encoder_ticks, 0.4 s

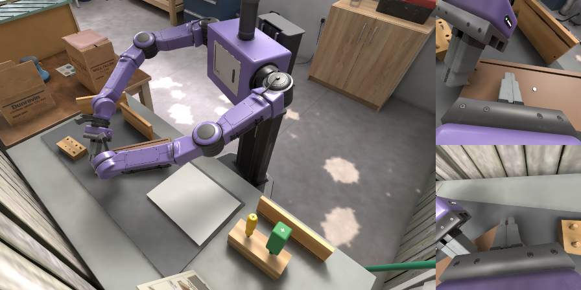R joints 84 20 73 62 107 23 -18, 704 -4 831, 49 61 -62, 68 -72 -16, 4. L joints 74 12 95 36 105 90 -120, 613 12 823, -20 -74 -64, -96 27 0, 0. Torso joints 696. Base. Camera 614 773 1624, -35 -58 -74, -87 48 4
2999,2281,2880,2759,3270,2315,1845,4,2885,2180,3126,2454,3242,3068,678,0,696,0,0,2048

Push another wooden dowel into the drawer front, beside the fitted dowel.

2998,2280,2883,2755,3271,2318,1840,0,2883,2174,3124,2445,3240,3067,674,0,696,0,0,2048
